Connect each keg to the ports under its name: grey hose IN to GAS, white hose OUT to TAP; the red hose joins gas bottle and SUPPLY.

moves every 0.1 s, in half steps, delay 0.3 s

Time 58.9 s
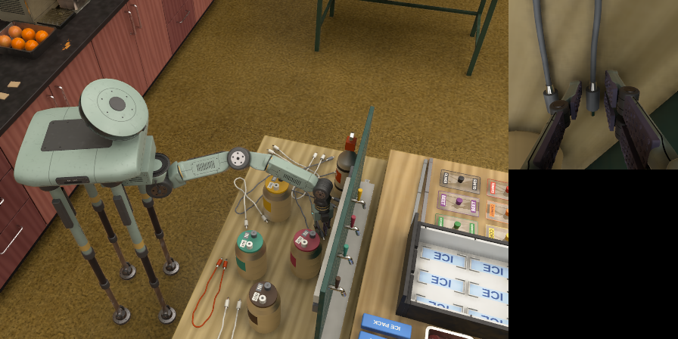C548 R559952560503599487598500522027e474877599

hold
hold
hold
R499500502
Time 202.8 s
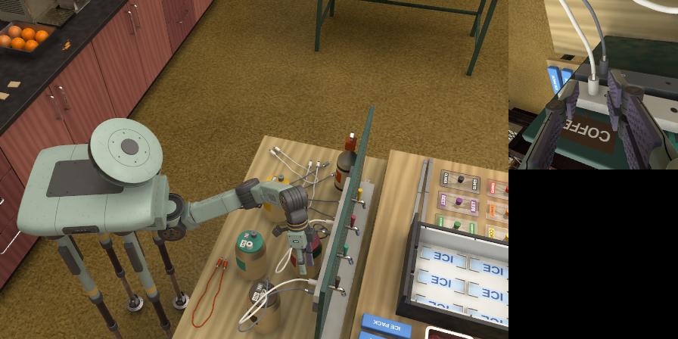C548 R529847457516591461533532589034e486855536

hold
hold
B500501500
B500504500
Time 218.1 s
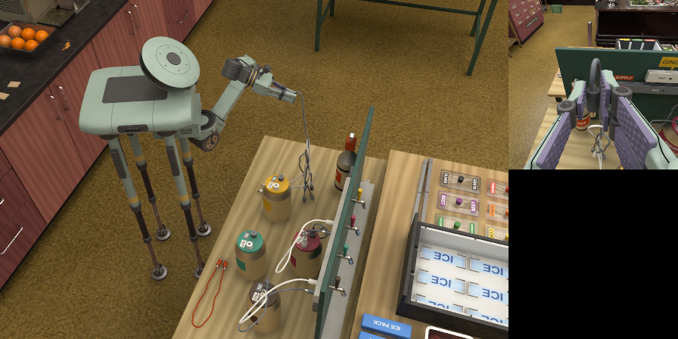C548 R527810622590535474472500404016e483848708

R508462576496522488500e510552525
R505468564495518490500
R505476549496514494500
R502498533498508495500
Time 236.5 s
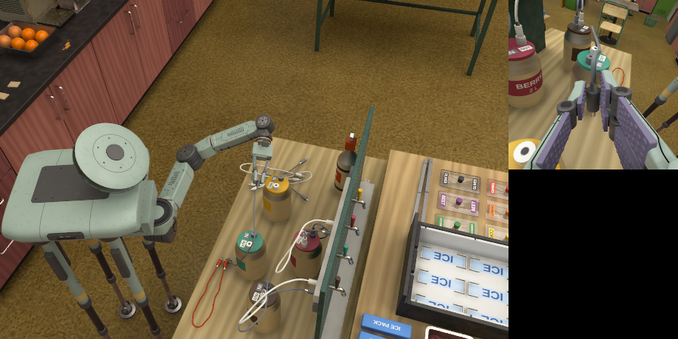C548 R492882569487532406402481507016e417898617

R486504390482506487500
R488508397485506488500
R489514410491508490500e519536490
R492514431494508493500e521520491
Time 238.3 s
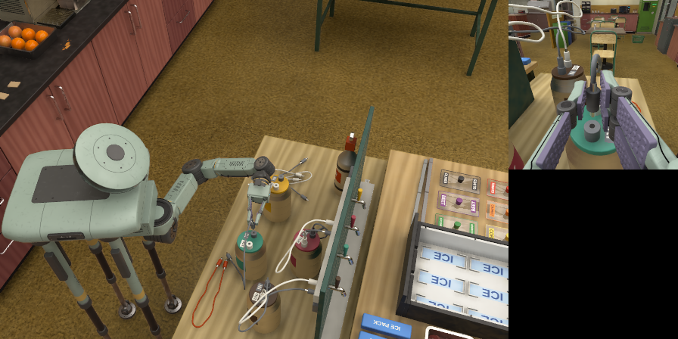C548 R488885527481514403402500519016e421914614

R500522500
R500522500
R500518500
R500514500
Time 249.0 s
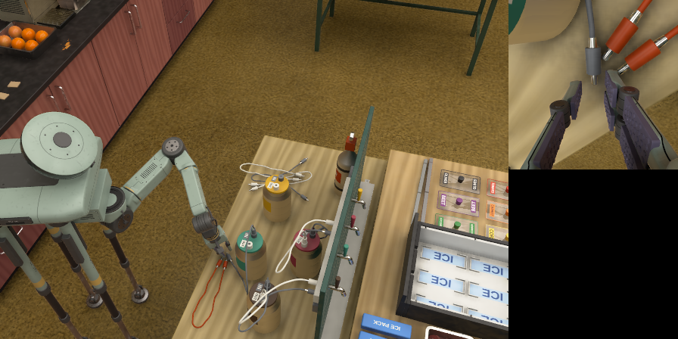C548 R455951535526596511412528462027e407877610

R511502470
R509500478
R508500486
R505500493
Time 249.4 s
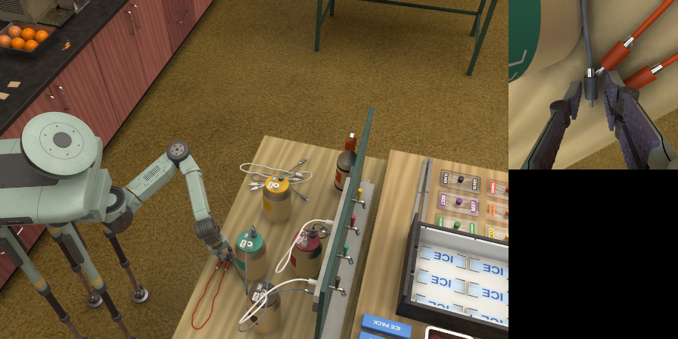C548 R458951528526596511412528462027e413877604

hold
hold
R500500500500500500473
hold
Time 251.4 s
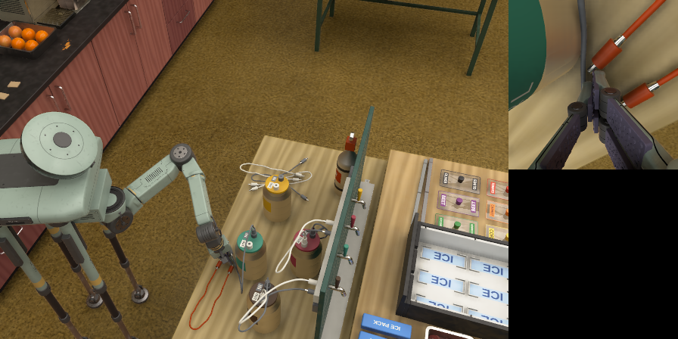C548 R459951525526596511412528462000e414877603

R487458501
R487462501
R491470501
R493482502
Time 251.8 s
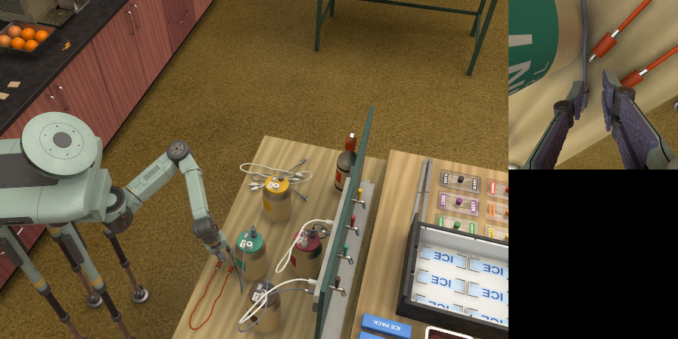C548 R456942526526596511412528462030e411872604

R497490501
hold
hold
hold
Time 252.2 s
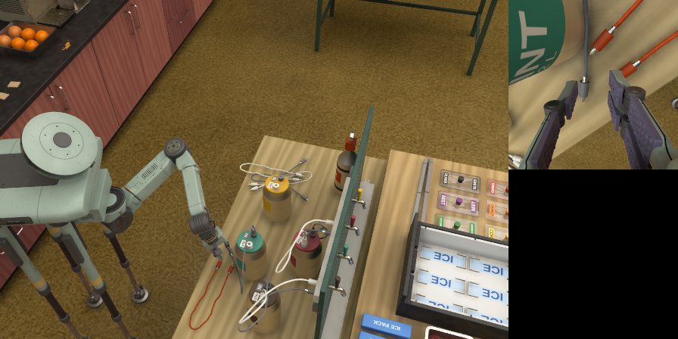C548 R454937526526596511412528462036e410870604

R505510508499508502491
R512522520499514502500
R517536528499516502500
R521542529499518502500
R518542520499512502500
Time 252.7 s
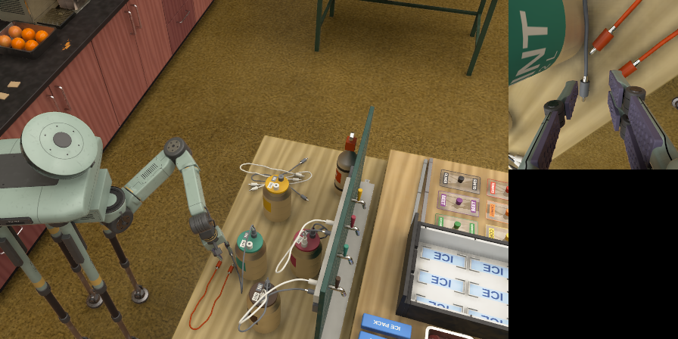C548 R455938527526596510410527466033e409872606

R514538509e503532510
R507528503498502499500e503522503
R506520502e502512501
R504512501500500500500
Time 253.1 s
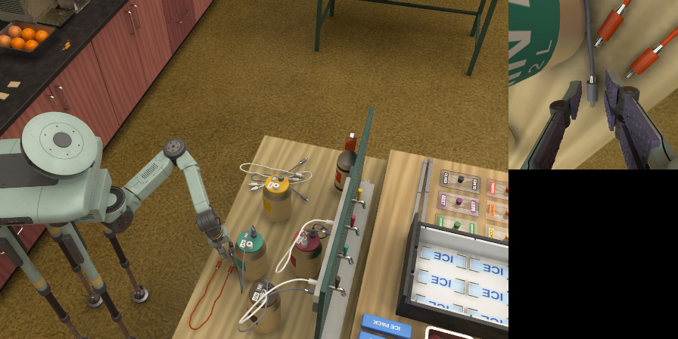C548 R459947532525597507407526475027e408879610

R502508501
hold
hold
R500500500500500500473
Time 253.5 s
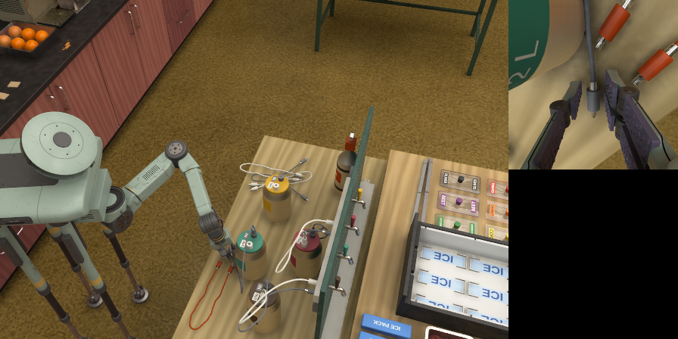C548 R460951533525597506407526475027e408880610

hold
hold
hold
hold
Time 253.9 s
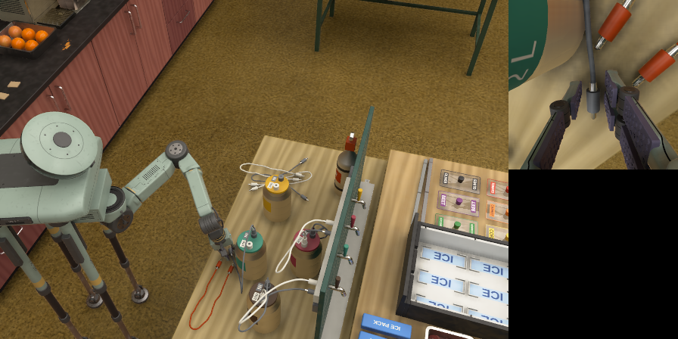C548 R460952533525597507407526475023e408881610

hold
hold
hold
R496488499
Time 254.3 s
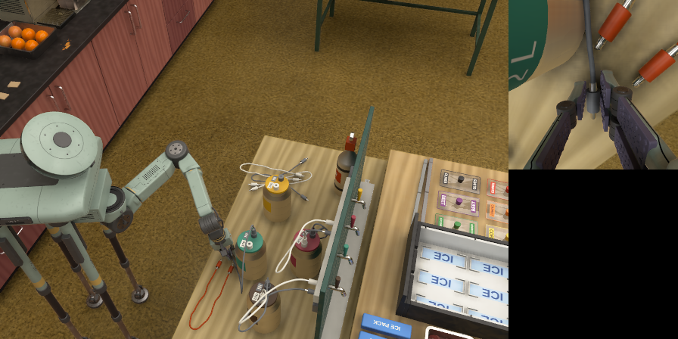C548 R460952533525597507407526475016e408881610

R494472498
R492450499500502500500
R490430498500506500500
R488410498501518498500
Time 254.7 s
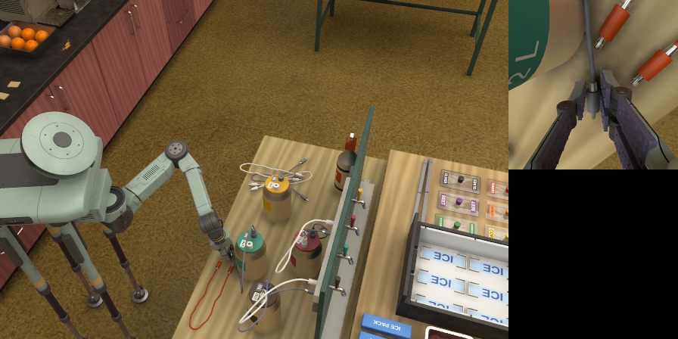C548 R460949533525597507407526475016e408879610

R487398499503532497500
R489398502503542497500
R492400503501546496500
R496404505502548494500
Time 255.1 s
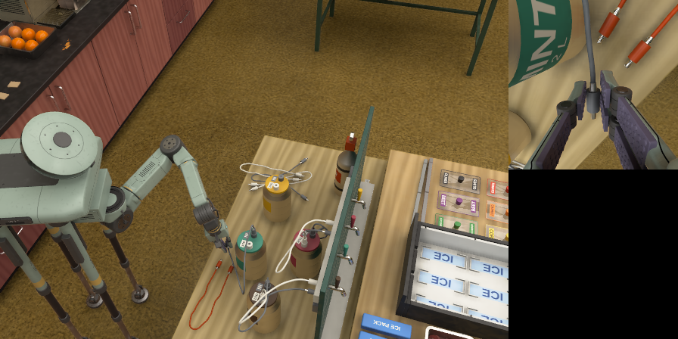C548 R457930532527596504405527488016e403871612

R498404506503550493500
R499408504503550493500e488504510
R499414504502548494500
R499416504503550493500
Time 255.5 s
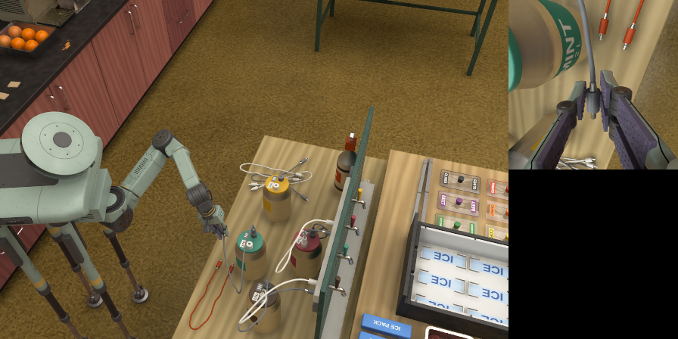C548 R456909533531595495408531523016e396867615

R499416504502550490500
R499420502502550490500
R500420500501552492500
R500424496499552491500
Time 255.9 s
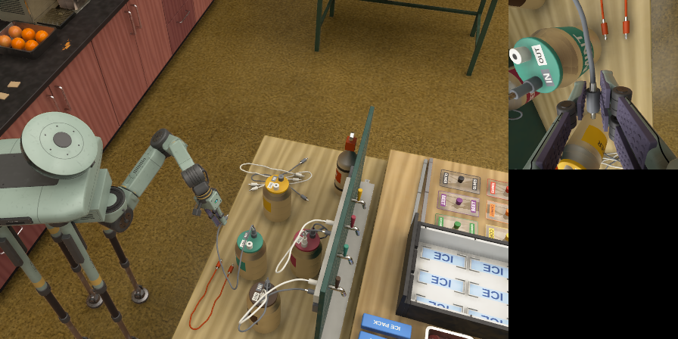C548 R455890534533593484425536555016e395868616

R500428494500550489500
R499430491501550487500
R497434486501550487500
R497436480499552487500
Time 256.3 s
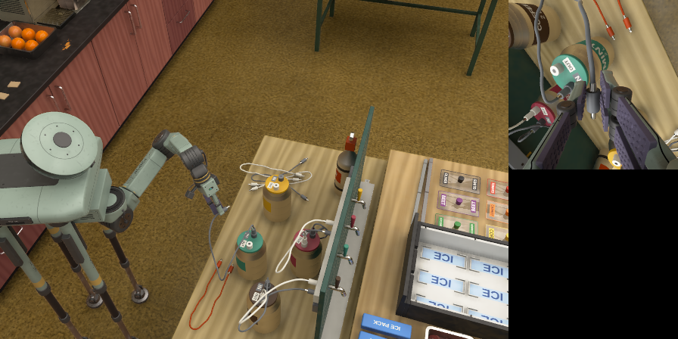C548 R455873533531591472454540579016e398869614

R495442473499550487500
R492446460501548487500
R486452447501546487500
R480462428504540489500
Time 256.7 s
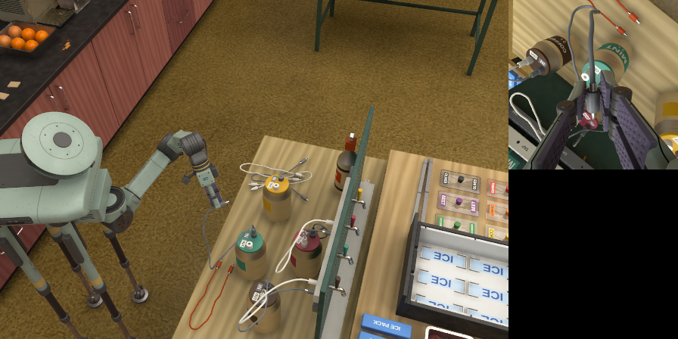C548 R454859529527588460491543590016e404868609

R475472413508534490500
R476480401513524494500
R476486395515518499500
R482492401515510506500
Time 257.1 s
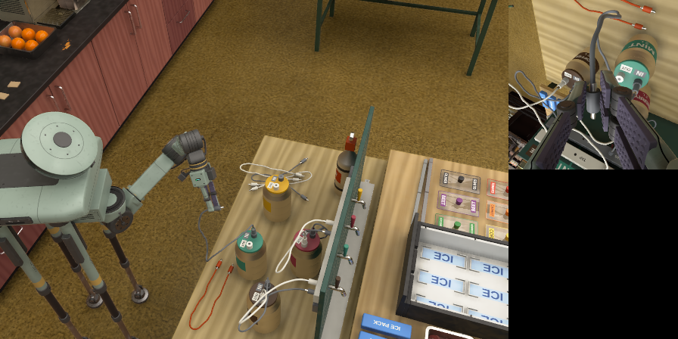C548 R450850514521587456523539589016e412862598

R492496415514506508500
R498500437512504507500
R500504455508502507500
R502504477
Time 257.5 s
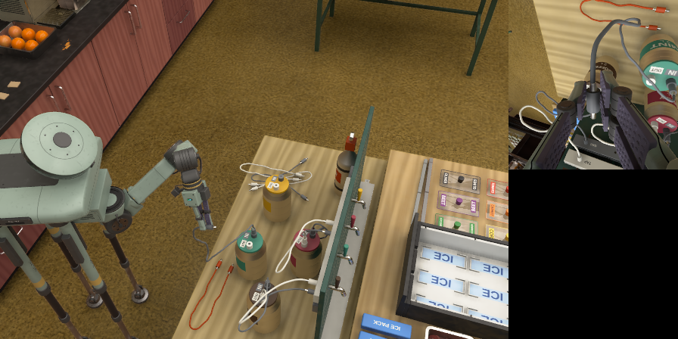C548 R446848493514593465530529591016e417851579

R500500494502500501500
hold
hold
hold
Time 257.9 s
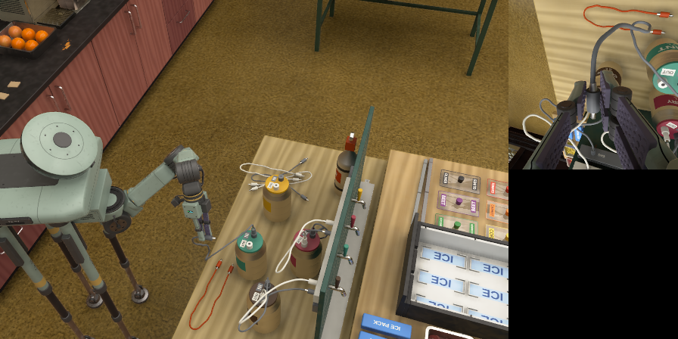C548 R447848487511595469530526592016e418848572

hold
B503500500
B510502500
B521505500
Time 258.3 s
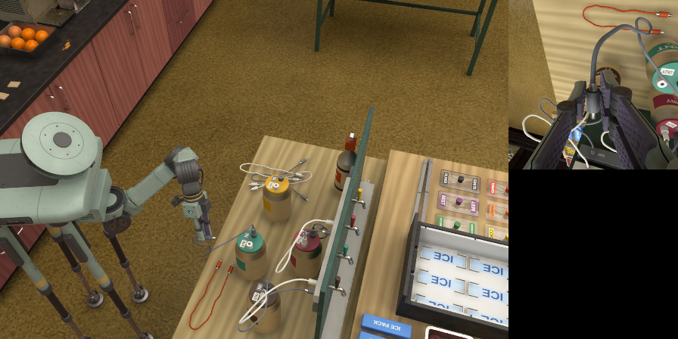C548 R446848487511595470530526592016e418848572

R504502501499500502500 B533507500
B542509500
B550511500
B557513500
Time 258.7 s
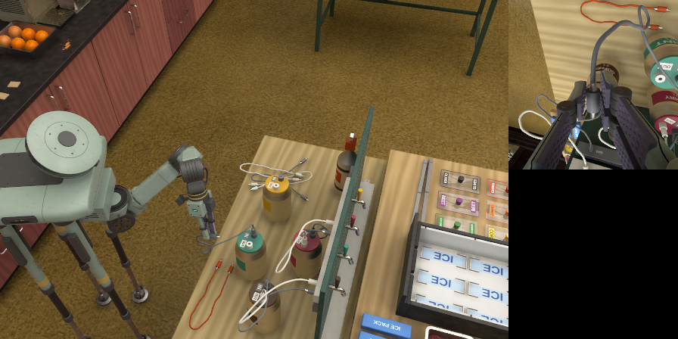C548 R455848489511595469530526592016e426848574

B561513500
B562513500
B563514500
B560513500
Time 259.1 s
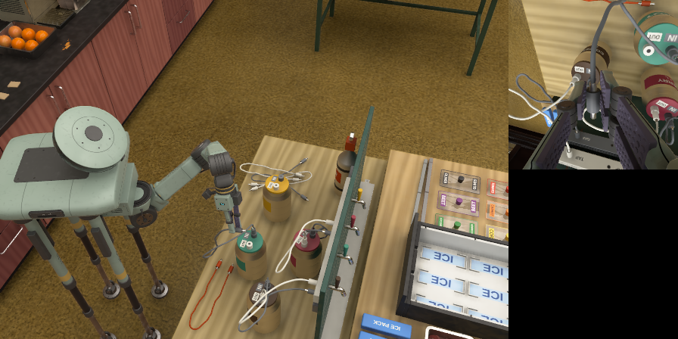C548 R479848496510595469530526592016e450848580

B556512500
B548510500
B539509500
B529507500
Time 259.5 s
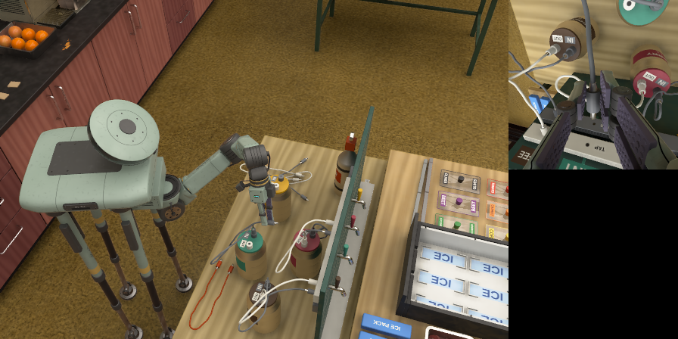C548 R505848502510595469530527592016e477849587

B519504500
hold
hold
hold
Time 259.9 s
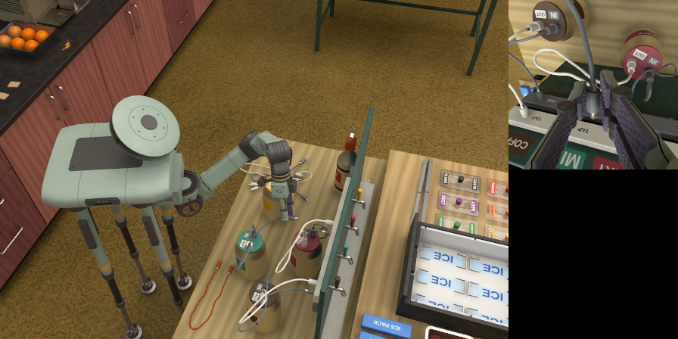C548 R519848506510595469530527592016e490849590

hold
hold
hold
hold
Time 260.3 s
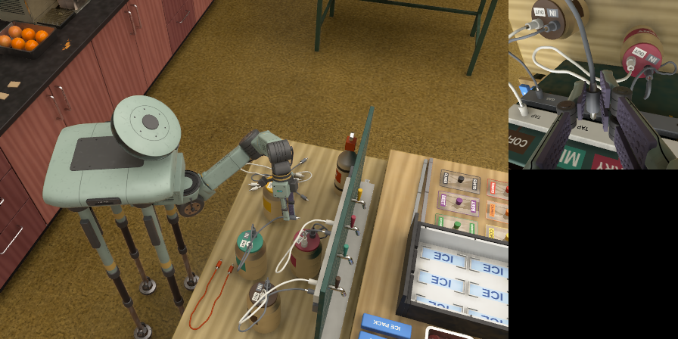C548 R518848506511595469530526592016e490848590

hold
hold
hold
R507506477505502504500
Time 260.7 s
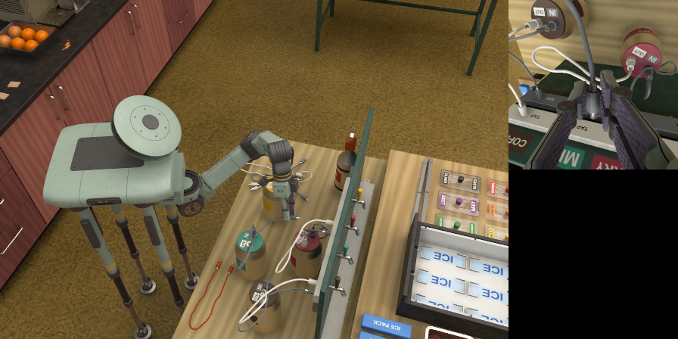C548 R519848506511595469530526592016e490848590

R514518452511502511500
R526538433514502514500
R536554428512504513500
R544568435509504510500
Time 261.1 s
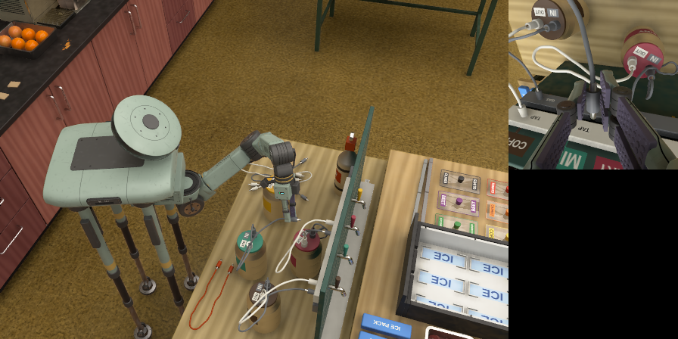C548 R520850501506596473530524592016e492848583

R547580445506502507500
R541578460503502503500
R536570469
R525550480500500500500
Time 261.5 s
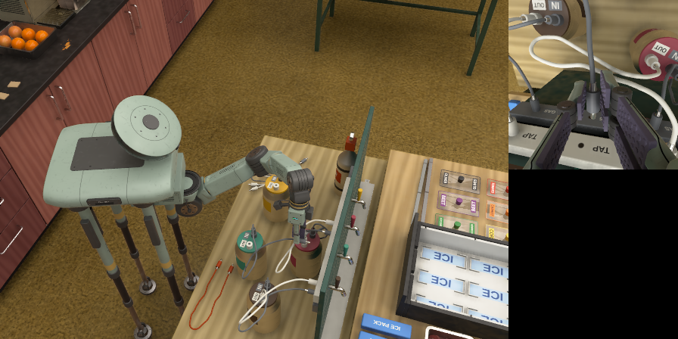C548 R529864487497598481531519593016e497852567

R515532489
R508516495
hold
hold
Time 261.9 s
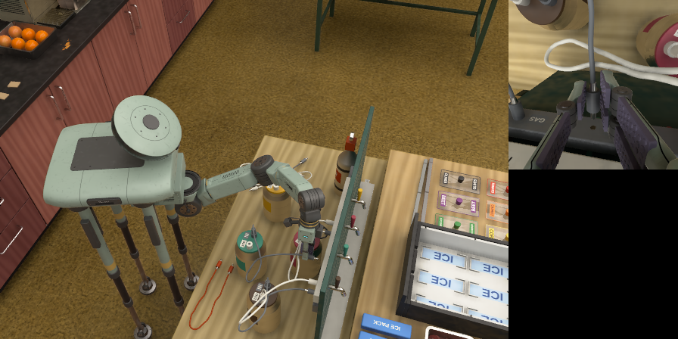C548 R535876482496598481531519593016e501858564

hold
hold
hold
hold
R497500501
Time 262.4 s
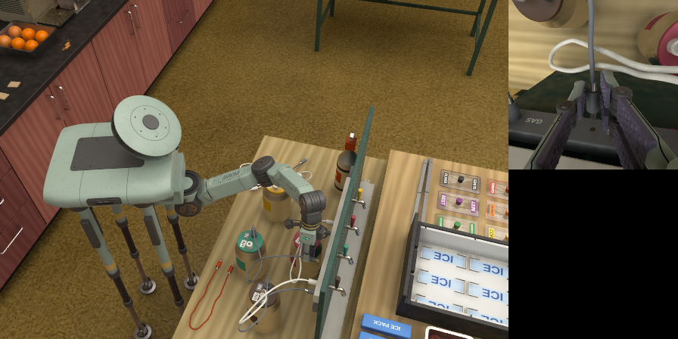C548 R535876482496598481531519593016e501859564

hold
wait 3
R505498498
R510498495
R515500493
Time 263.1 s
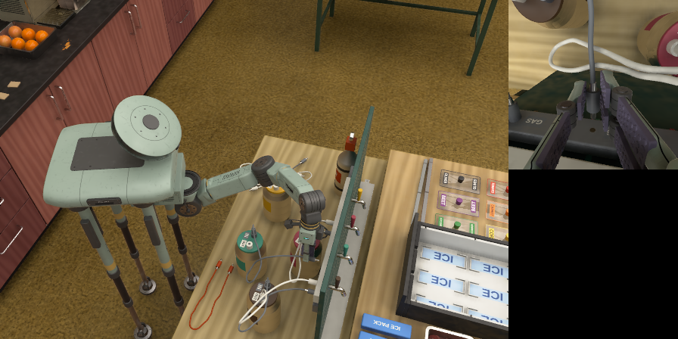C548 R535876482496598481531519593016e501859564

R520502493499498497500
R520500493
R517500494
R515500495
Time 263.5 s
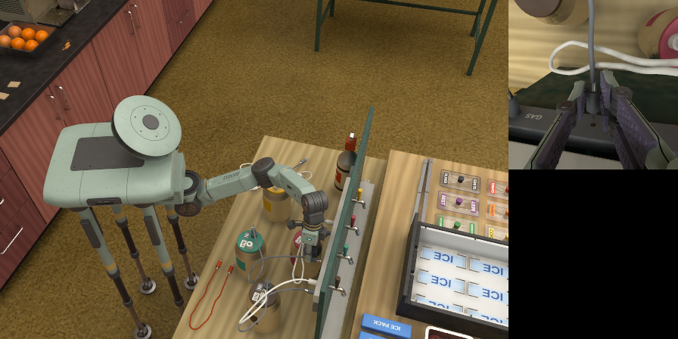C548 R538876481497598481531519593016e501859562

R510500495
hold
hold
hold
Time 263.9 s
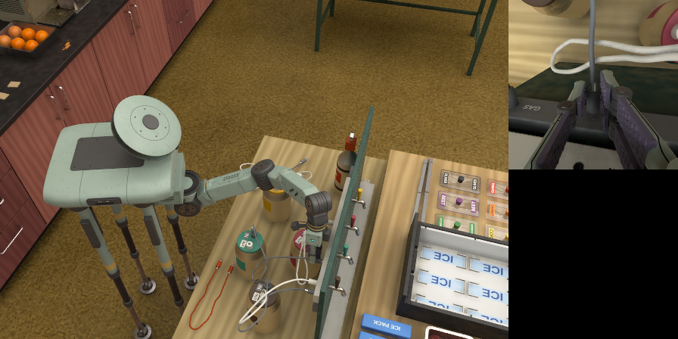C548 R541876480497598481530519593016e501859559

R510502497499500497500
R512502496
R517502494500500496500
R520500493498500495500
R523500491
R525502490496498494500
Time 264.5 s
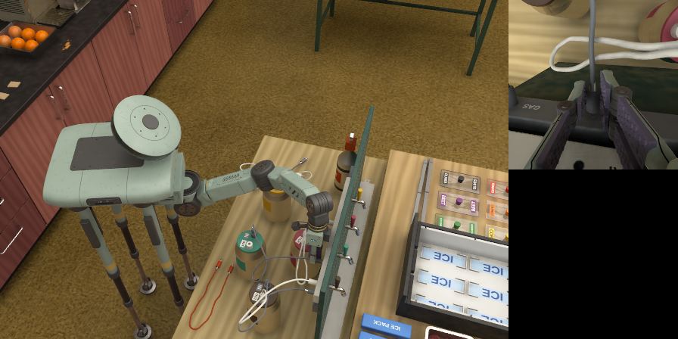C548 R542876479497598481531519593016e501858558

R525502490
R523500491497498492500
hold
hold
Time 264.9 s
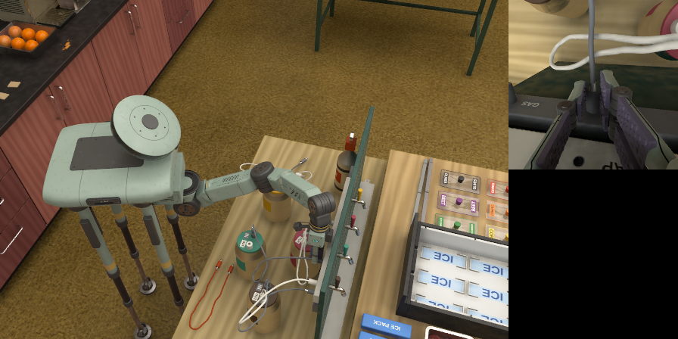C548 R543876479497598482531518593016e500859556

R506500496496500494500
R496500500497500497500
R493500502
hold
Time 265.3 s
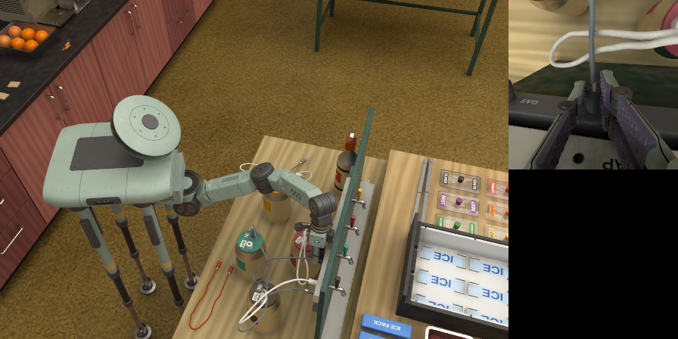C548 R543876479497598482530518594016e500858556

hold
R497498501500500500518
R498498499
R500498500
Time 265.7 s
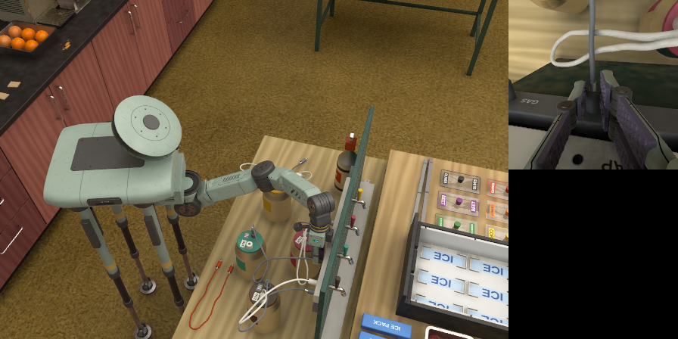C548 R543876479498598481530518593016e501858558

hold
R499494502
R496482505
R495474507
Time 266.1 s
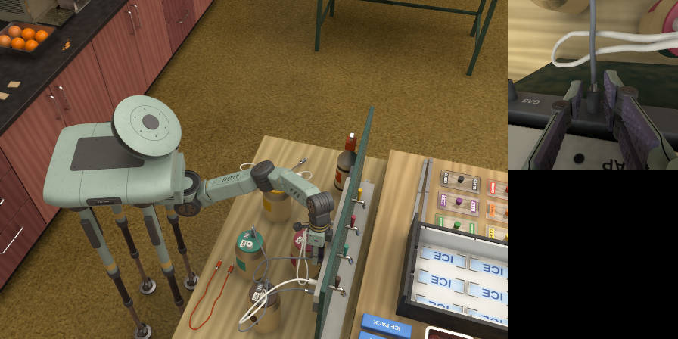C548 R543876479498598481530518593033e500858557

R497472507
R498476506
R499482504
R499490502
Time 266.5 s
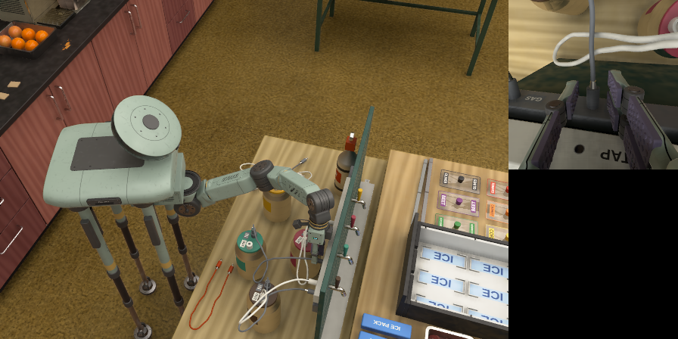C548 R542872480498598481530519593034e499856557

hold
hold
hold
R499482504
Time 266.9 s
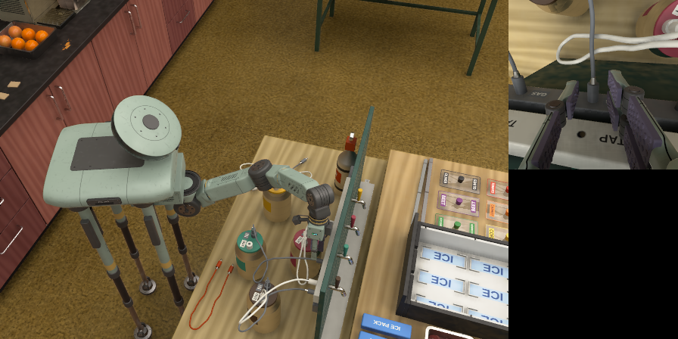C548 R542868481498598481530519593034e498855556

R497458507497500497500
R489434513490500494500
R482424519482498491500
R479428522477498487500
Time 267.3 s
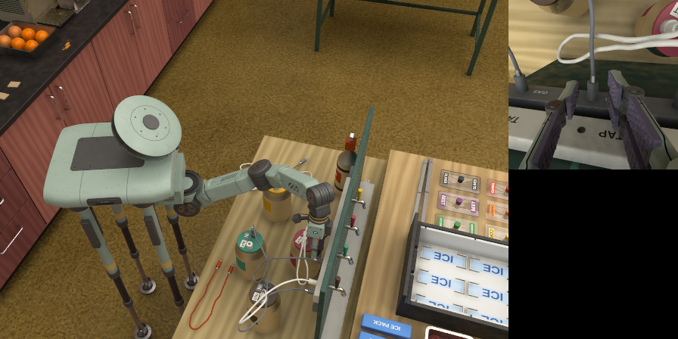C548 R542864482499598480531519593034e497852555

R477444521473498486516
R481464516476500491500
R486480514481500493500
R493492506489500496500
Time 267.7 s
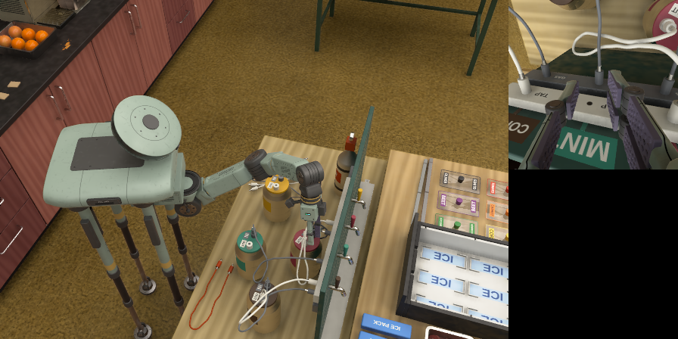C548 R537849486508593465532531590035e495848568

R497498501
hold
hold
hold
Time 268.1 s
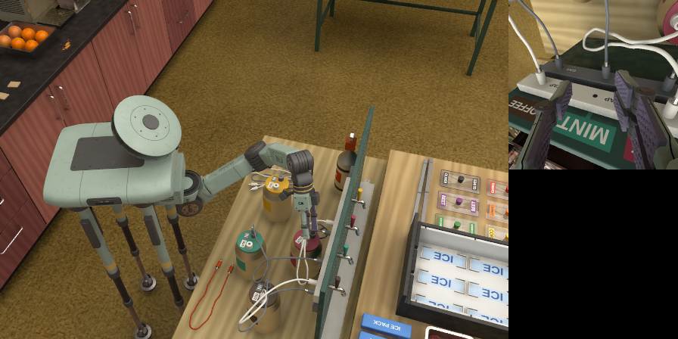C548 R535846488512589456533538586050e495850575

B500501500
B500504500
B501508500
B501511500
B502514500
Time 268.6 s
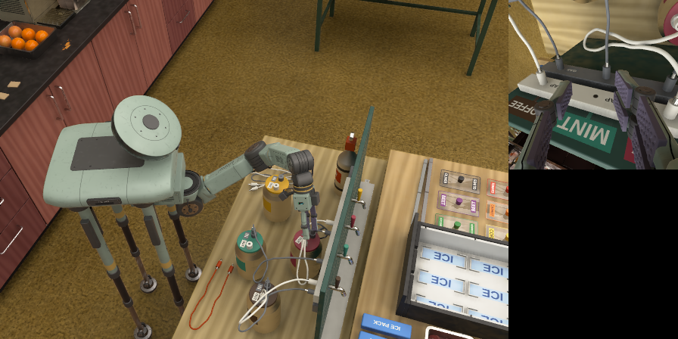C548 R535847488511589457533538586050e495850576

B502517500
B503520500
B503522500
B504525500
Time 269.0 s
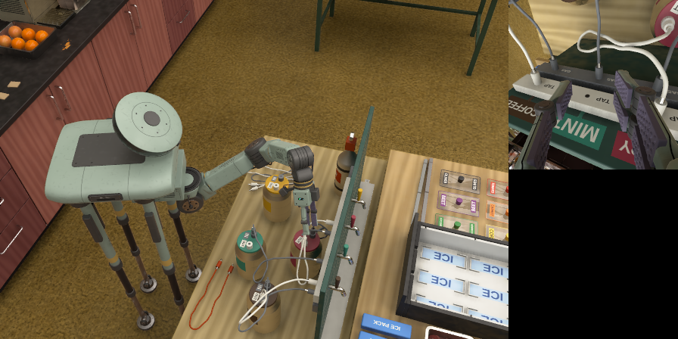C548 R536847494511589457533538586050e495850582

B504528500
B504531500
B504533500
B505535500
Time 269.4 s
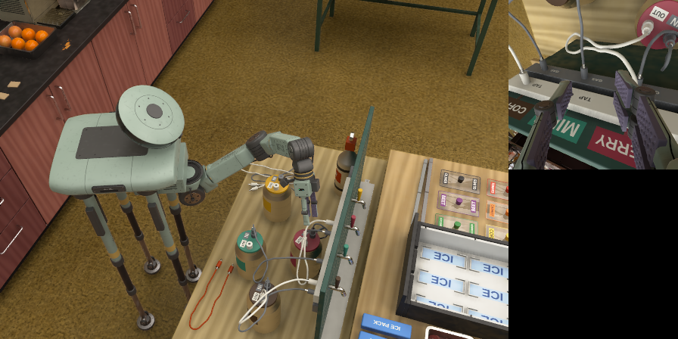C548 R537847505511589457533538586050e497850593

B505537500
B505538500
B506540500
B506541500
